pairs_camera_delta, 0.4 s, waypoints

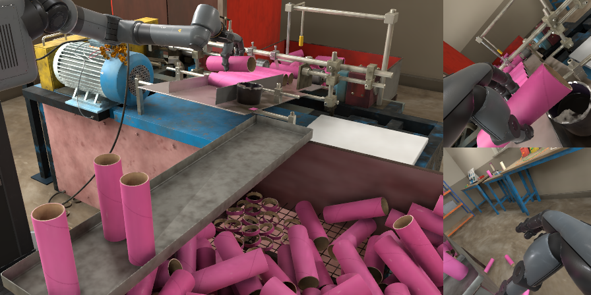R -592 113 839, 89 45 9, -18 51 -84, 96, tips 17 -13 122, 29 106 123, 6 107 125, -18 107 121. L 38 -288 1599, 5 77 64, -59 54 -60, 46, tips 17 -12 124, 26 -73 125, 6 -75 125, -15 -74 121. Base. Camera 847, -1 -89 -45

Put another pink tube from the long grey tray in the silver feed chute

R: position x=+0 y=+0 z=+0 | L: position x=-39 y=-5 z=+88 rotation rx=+9.7 ry=-6.7 rz=+1.1 grip=-15 thumb thumb_x=+1 thumb_y=-17 thumb_z=-2 index index_x=-1 index_y=+11 index_z=-2 middle middle_x=+0 middle_y=+5 middle_z=-1 ring ring_x=+0 ring_y=+2 ring_z=-1 | base forward=+0 left=+0 turn_left=+0.0
